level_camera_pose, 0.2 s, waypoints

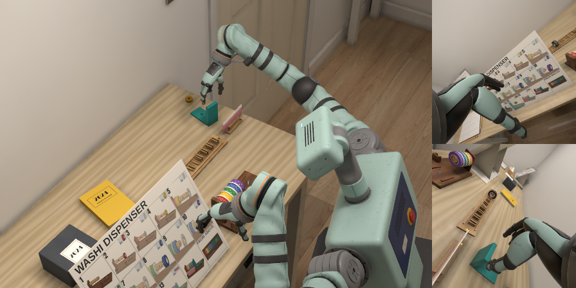R -33 1418 1665, 0 100 -1, -74 -1 -67, 39, tips 12 4 105, 12 74 106, 5 37 62. L 0 1217 963, 0 100 0, 95 0 -32, 81, tips 13 10 103, 18 -89 104, 3 -90 105. Base. Camera 1533, -1 70 71, 100 1 0
R492854666500600499426499433039t500500500i500500500m500500500 L500804491500600500595500468081t500500500i500500500m500500500 B500500500

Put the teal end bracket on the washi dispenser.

R491855667500600500427500431039m500500499
